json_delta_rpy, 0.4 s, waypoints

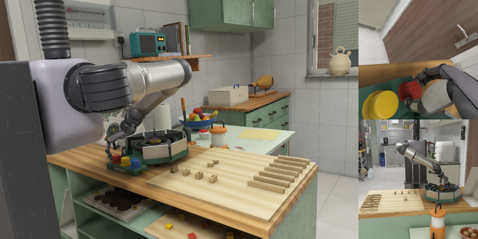R 329 207 46, -2 1 -100, -51 86 2, 28, tips 13 20 104, 21 61 106, 5 60 105, -8 36 46. Base. Camera -286 -678 390, 74 65 -20, 65 -76 -8

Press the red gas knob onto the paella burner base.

{"arm": {"position": {"x": -0.5, "y": 0.0, "z": 23.0}, "rotation": {"roll": -0.1, "pitch": 0.0, "yaw": 0.0}, "grip": 0.64, "thumb": {"thumb_x": 0.0, "thumb_y": -12.9, "thumb_z": 0.0}, "index": {"index_x": -0.9, "index_y": 10.6, "index_z": 0.0}, "middle": {"middle_x": -0.1, "middle_y": 11.0, "middle_z": 0.0}, "ring": {"ring_x": 0.0, "ring_y": -2.2, "ring_z": 7.3}}, "base": {"forward": 0.1, "left": 0.0, "turn_left": 0.0}}
